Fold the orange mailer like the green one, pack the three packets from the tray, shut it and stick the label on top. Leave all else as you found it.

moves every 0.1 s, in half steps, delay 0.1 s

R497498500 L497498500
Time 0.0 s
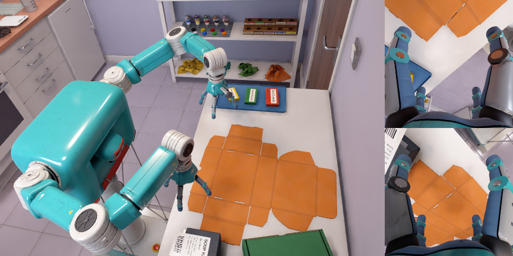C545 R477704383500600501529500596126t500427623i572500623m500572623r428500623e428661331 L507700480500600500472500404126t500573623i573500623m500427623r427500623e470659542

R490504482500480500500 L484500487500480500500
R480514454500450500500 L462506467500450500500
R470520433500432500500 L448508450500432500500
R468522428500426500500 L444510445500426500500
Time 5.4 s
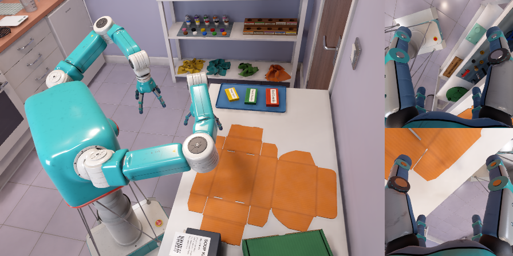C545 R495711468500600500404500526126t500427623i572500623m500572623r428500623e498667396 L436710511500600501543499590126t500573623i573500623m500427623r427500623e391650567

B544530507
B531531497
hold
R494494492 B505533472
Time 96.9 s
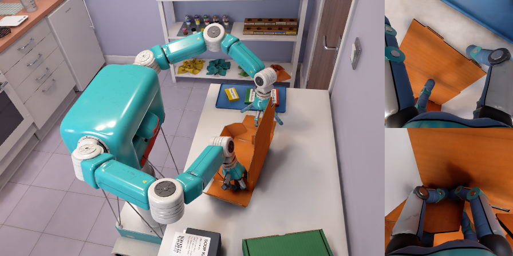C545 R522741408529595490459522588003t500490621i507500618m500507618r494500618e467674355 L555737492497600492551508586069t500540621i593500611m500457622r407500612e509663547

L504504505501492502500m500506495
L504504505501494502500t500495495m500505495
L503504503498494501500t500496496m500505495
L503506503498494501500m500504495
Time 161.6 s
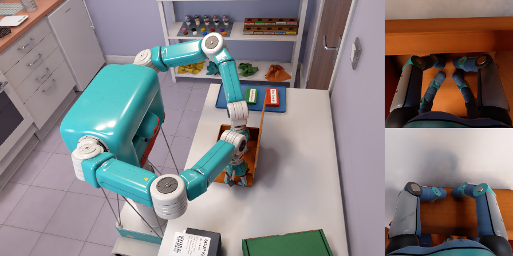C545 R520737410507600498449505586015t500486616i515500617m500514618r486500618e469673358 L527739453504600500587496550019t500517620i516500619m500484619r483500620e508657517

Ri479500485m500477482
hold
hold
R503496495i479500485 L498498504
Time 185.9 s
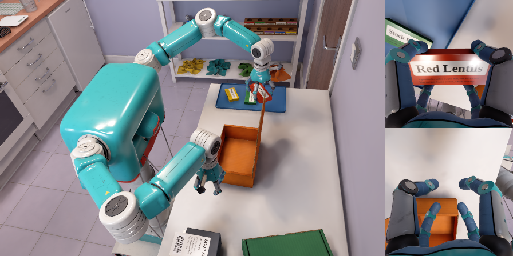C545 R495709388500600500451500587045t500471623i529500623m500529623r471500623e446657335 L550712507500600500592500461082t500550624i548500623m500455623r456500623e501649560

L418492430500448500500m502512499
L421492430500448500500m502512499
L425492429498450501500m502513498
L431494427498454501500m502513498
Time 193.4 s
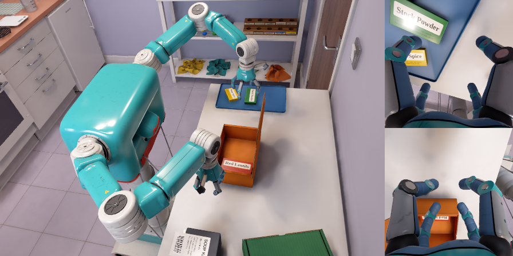C545 R495709388500600500451500587045t500471623i529500623m500529623r471500623e446656335 L542715523499600500578500437102t500558623i558500623m500442623r442500623e493651576

L533506577499550498500e485508523
L516502541500530497500
L504500515502512499500
hold
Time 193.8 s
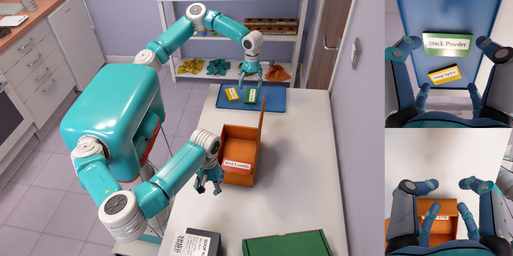C545 R495709388500600500451500587045t500471623i529500623m500529623r471500623e446656336 L548717536500600500556500417102t500558623i558500623m500442623r442500623e491652579

hold
L499496498
hold
hold
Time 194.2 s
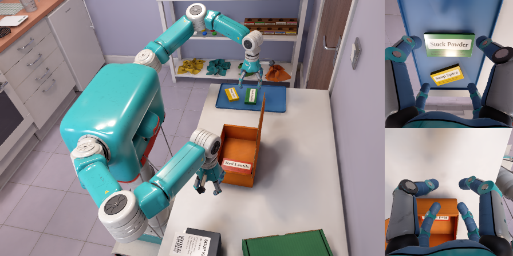C545 R495710388500600500451500587045t500471623i529500623m500529623r471500623e446656336 L548717536500600500555500417102t500558623i558500623m500442623r442500623e491652579

hold
R497498500
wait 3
L500542500
L501582502500502500500
L503580503
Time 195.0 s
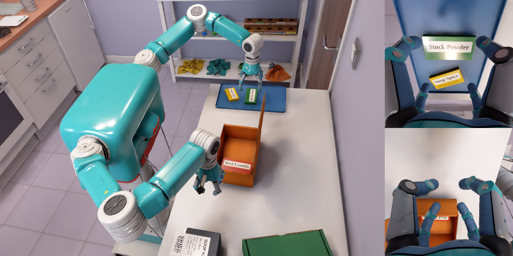C545 R495710388500600500451500587045t500471623i529500623m500529623r471500623e446656335 L549726536500600500555500416102t500558623i558500623m500442623r442500623e492656578

L501558502
L497536500
R497496500 L497524500
L498520501
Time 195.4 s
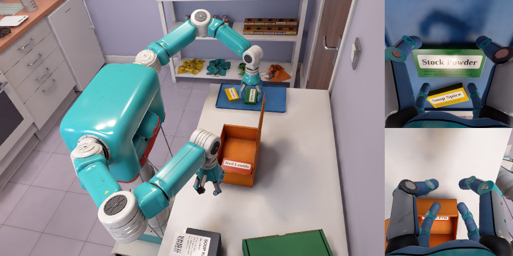C545 R495710388500600500451500587045t500471623i529500623m500529623r471500623e446656335 L549736536500600500555500416102t500558623i558500623m500442623r442500623e494660578

L498518501
L498510501
hold
Lt500501500
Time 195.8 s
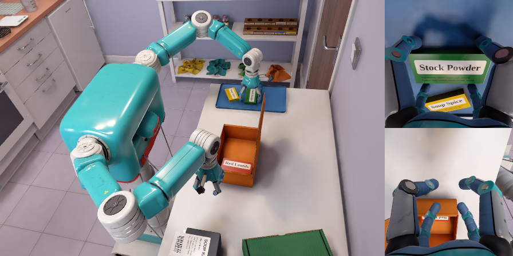C545 R495709388500600500451500587045t500471623i529500623m500529623r471500623e446656335 L549738537500600500555500416102t500558623i558500623m500442623r442500623e495661578

Li501500501
hold
L499500498
L500498500
hold
L498498501t500495500i497500500m500504500r504500500
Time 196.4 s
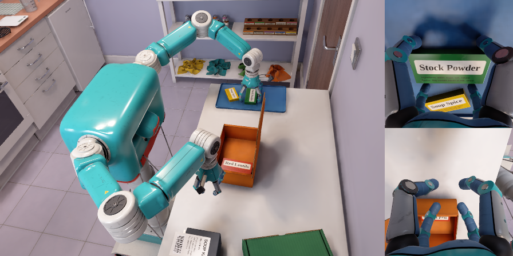C545 R495709388500600500451500587045t500471623i529500623m500529623r471500623e446656335 L549738536500600501555500416103t500558623i558500623m500442623r442500623e495661578

L497498500t500488500i489500500m500512500r512500500
Lt500488500m500512500r512500500
Li489500500m500512500r512500500
Lt500495500i488500500m500511500r512500500
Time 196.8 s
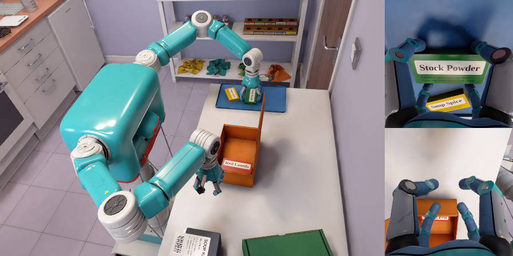C545 R495709388500600500451500587045t500471623i529500623m500529623r471500623e446656335 L549738536500600500555500416080t500547623i550500623m500453623r453500623e495661578

Lt500503500i489500500m500505500r501500500
Lt500505500i497500500m500502500r503500500
Lt500501500i493500499m500507499r508500499
Lt500495500i487500499m500513498r514500498
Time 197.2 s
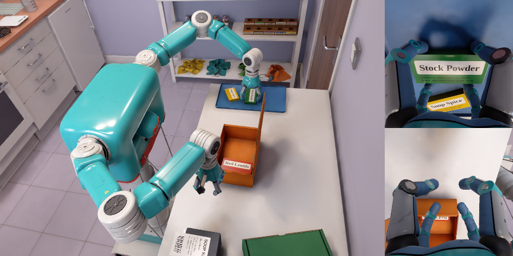C545 R495709388500600500451500587045t500471623i529500623m500529623r471500623e446656335 L549738536500600500555500416081t500551623i548500623m500456623r455500623e495661578

Lt500493500i485500499m500514498r514500498
Li485500499r511500499
hold
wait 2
L498470501
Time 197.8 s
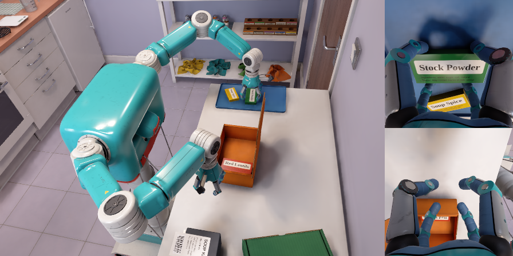C545 R495709388500600500451500587045t500471623i529500623m500529623r471500623e446656335 L549738536500600500555500416077t500549624i547500623m500458623r459500623e495661578

L499442498
L496424493500496500500m501512498
L493422485500492500500m501512498e492466496
L490420469500482500500m501512498e495462488
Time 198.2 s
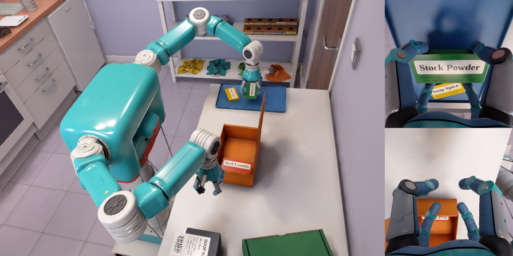C545 R495709388500600500451500587045t500471623i529500623m500529623r471500623e446656335 L549726535500600500556500417077t500549624i547500623m500458623r459500623e493657578

L483424452500472500500m501512498
L469446432500460500500m501512498
L460468418500448500500m501512498
L454484411500440500500m501512498
